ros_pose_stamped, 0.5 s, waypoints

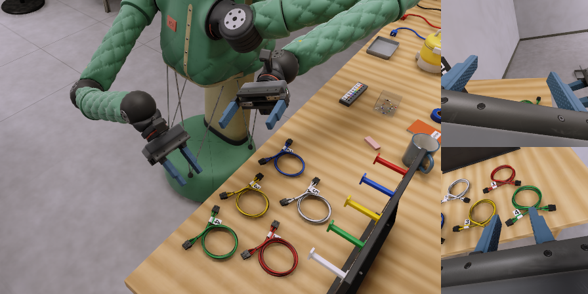R 594 549 132, -2 84 -54, 100 3 0, 44. L 493 632 299, 95 30 -7, 24 -88 -41, 110. Camera 943 985 826, -50 -47 -73, -70 71 1
right_pose: {position: {x: 0.5939, y: 0.5490, z: 0.1325}, orientation: {x: -0.611, y: -0.629, z: -0.335, w: 0.344}}
right_gripper: {position: 0.0442}
left_pose: {position: {x: 0.4927, y: 0.6315, z: 0.2987}, orientation: {x: -0.731, y: 0.046, z: -0.636, w: 0.243}}
left_gripper: {position: 0.1100}

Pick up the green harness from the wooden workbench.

right_pose: {position: {x: 0.5779, y: 0.6130, z: 0.0837}, orientation: {x: -0.611, y: -0.632, z: -0.331, w: 0.343}}
right_gripper: {position: 0.0402}
left_pose: {position: {x: 0.4927, y: 0.6317, z: 0.2986}, orientation: {x: -0.730, y: 0.047, z: -0.637, w: 0.243}}
